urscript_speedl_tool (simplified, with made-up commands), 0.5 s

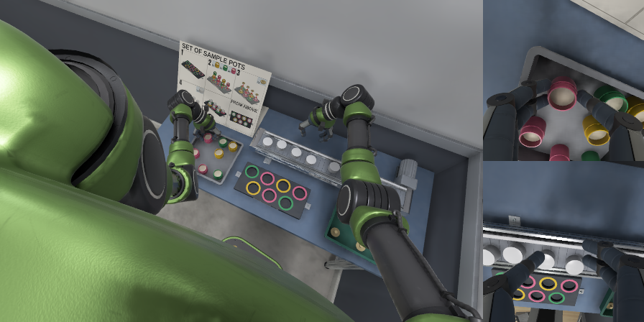R 281 776 473, 0 100 0, 97 0 -22, 50, tips 0 -34 145, 12 33 147, -12 33 147. L -151 893 536, 0 100 0, 99 0 -14, 32, tips 0 25 145, 12 -24 147, -12 -24 147. Base. Camera 928, 0 91 42, 100 0 0

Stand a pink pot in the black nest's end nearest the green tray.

right: speedl(in_tool([0.000, 0.000, 0.000, 0.00, 0.00, 0.00]), a=5)
right: rq_move(154)
right: set_thumb([0.000, 0.000, 0.000])
right: set_index([0.000, 0.000, 0.000])
right: set_middle([0.000, 0.000, 0.000])
left: speedl(in_tool([-0.033, 0.073, -0.074, 0.00, 0.00, 0.00]), a=5)
left: rq_move(220)
left: set_thumb([0.000, 0.000, 0.000])
left: set_index([0.000, 0.000, 0.000])
left: set_middle([0.000, 0.000, 0.000])
set_base([0.000, 0.000, 0.000])
